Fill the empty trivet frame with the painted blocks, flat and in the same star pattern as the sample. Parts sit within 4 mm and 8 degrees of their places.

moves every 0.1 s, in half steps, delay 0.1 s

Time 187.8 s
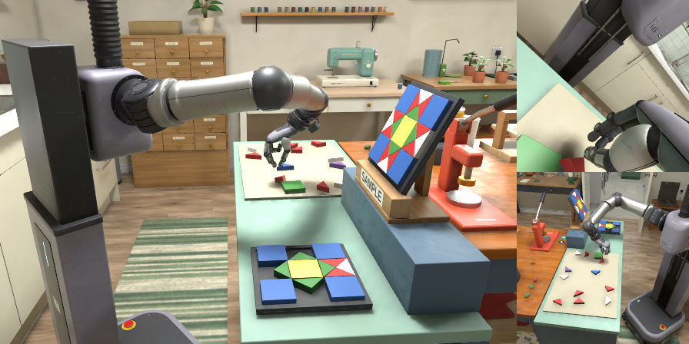C521 R514600526499600498401499510004t513530604i520546605m505547605r492534555e502536464

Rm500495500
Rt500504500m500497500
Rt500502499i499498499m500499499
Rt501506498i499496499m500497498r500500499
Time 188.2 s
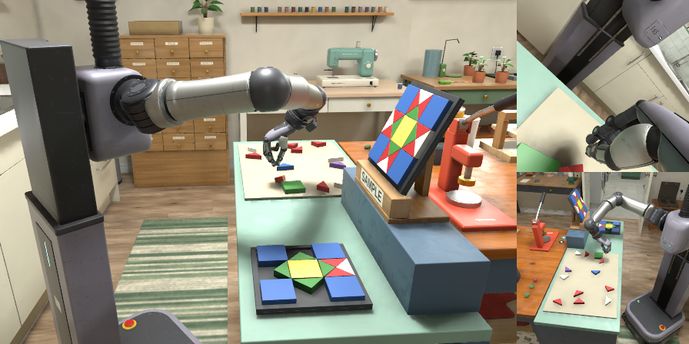C521 R511598522500600500401500511000t513534605i520542605m505542605r492534555e501536462

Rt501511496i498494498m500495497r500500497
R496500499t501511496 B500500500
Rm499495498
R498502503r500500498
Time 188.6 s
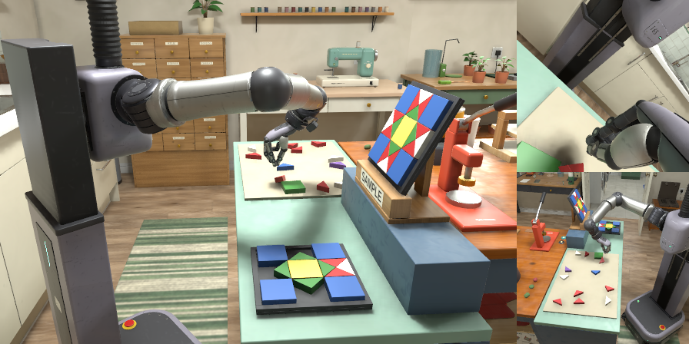C521 R511598522500600500401500511000t513536604i519542605m506541604r492534553e501536462

Rr500500498
Rr500500498
R498502503498500499500t501508496i499496498m500497498
R500502507495500497500t500499499i501504501m500505500r500500501
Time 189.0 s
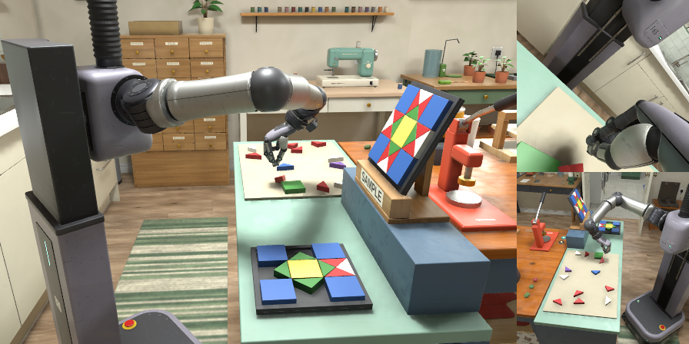C521 R511598522500600500401500511000t513536604i519541605m505541605r492534550e501536462

R499502512490502490500t500486501i503515501m500516501r500500504
R501502520481502485500t500479501i501519501m500517501r500500505
R502506528472504478500i501518500m500517501
R503516534463504472500i499510499
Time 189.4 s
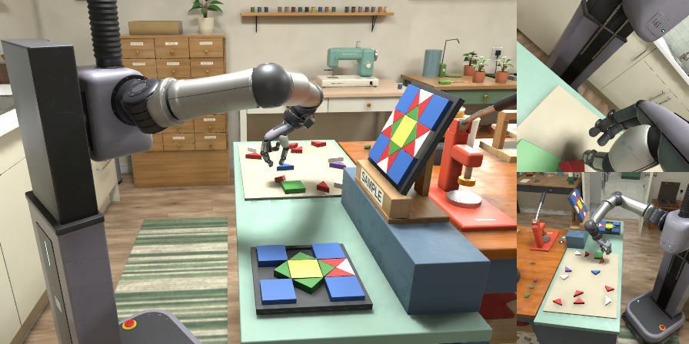C521 R512598524506600493401507511022t513522604i521556606m505556605r492534555e502534465

R504528537460506470500t500496500i499504499
R503544534465504473500
R503550527473504479500
R501544516483502486500
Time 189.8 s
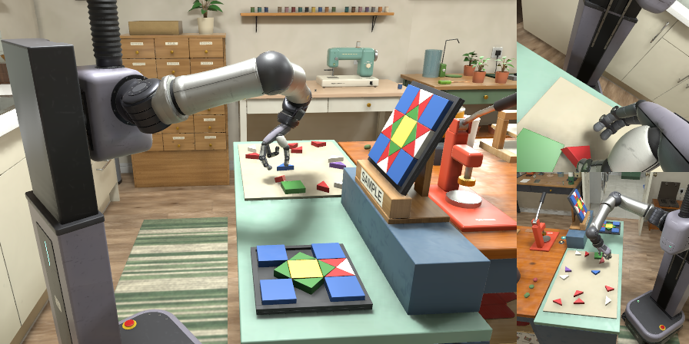C521 R513604529522593469404526510036t512515604i520563605m505563606r492534555e504530481

R500532507
R499518504
hold
hold
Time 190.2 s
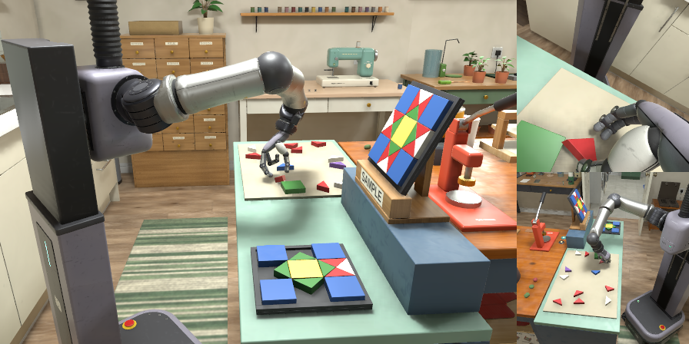C521 R514608530525591466405530510036t512515604i520563605m505563606r492534555e504531485

hold
hold
hold
hold
R498502503
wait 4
R500502500
R501506498
R502510497
R502514497
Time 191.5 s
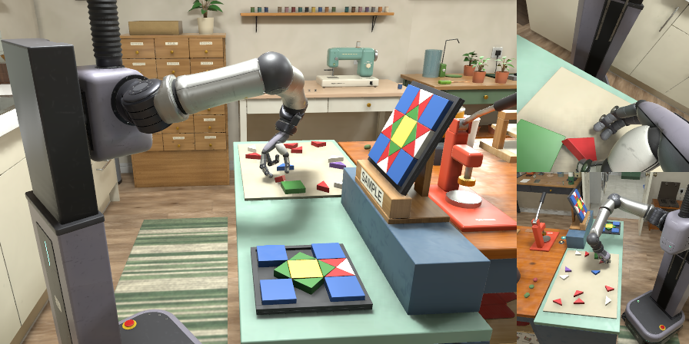C521 R514608530525591466405530510036t512515604i520563605m505563606r492534555e504531485

R502514497
R501512498
hold
hold
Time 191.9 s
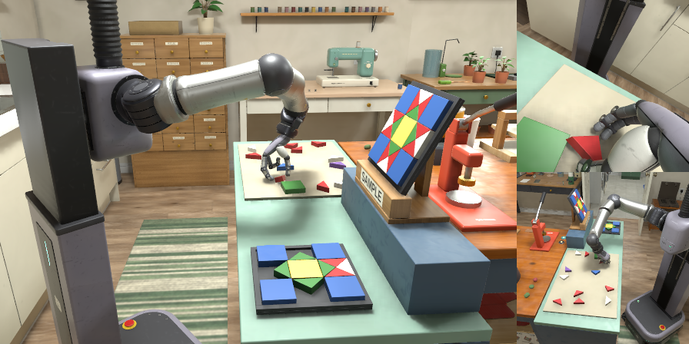C521 R514610529525591466405530510036t512515604i520563605m505563606r492534555e504532485

Rm501500500
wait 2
R499502502497500501500t500505500i500495500m500494500
hold
Rt500505500i500494500m500494500
